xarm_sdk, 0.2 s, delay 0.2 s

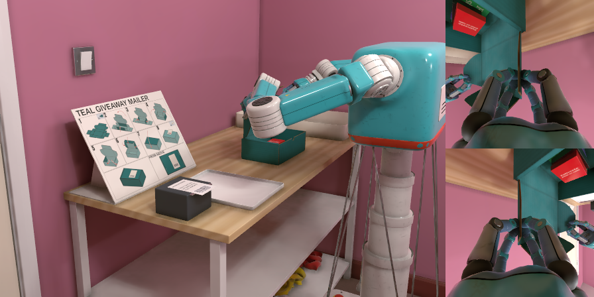R 491 -160 186, 63 52 -58, -13 81 58, 3, tips 0 -9 122, 8 0 122, 0 8 122, -9 0 122. L 505 115 183, 59 -56 -58, 19 80 -57, 3, tips 0 9 121, 8 0 121, 0 -8 121, -9 0 121. Base. Camera -304 1642 535, 50 -82 -27, -86 -52 0
right.set_servo_cartesian([491.4, -160.0, 186.2, 134.9, 35.4, 159.1])
right.set_gripper_position(21)
right.move_thumb(0.0, -8.6, 121.7)
right.move_index(8.0, 0.0, 121.9)
right.move_middle(0.0, 7.9, 121.6)
right.move_ring(-8.8, 0.0, 121.9)
left.set_servo_cartesian([504.9, 115.3, 182.7, -135.6, 35.6, -163.8])
left.set_gripper_position(23)
left.move_thumb(0.0, 9.0, 121.3)
left.move_index(7.8, 0.0, 121.3)
left.move_middle(0.0, -7.8, 120.7)
left.move_ring(-9.2, 0.0, 121.4)
base.move(0.0, 0.0, 0.0)

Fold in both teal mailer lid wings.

right.set_servo_cartesian([488.4, -138.8, 187.0, 134.9, 35.3, 143.2])
right.set_gripper_position(0)
right.move_thumb(0.0, -1.7, 118.0)
right.move_index(-2.7, -1.0, 116.0)
right.move_middle(0.0, -1.0, 116.5)
right.move_ring(2.9, -1.0, 115.1)
left.set_servo_cartesian([499.8, 93.4, 184.8, -135.2, 35.9, -147.7])
left.set_gripper_position(0)
left.move_thumb(0.0, 4.1, 118.9)
left.move_index(-1.4, 0.0, 116.3)
left.move_middle(0.0, 0.3, 116.8)
left.move_ring(1.2, 0.0, 115.3)
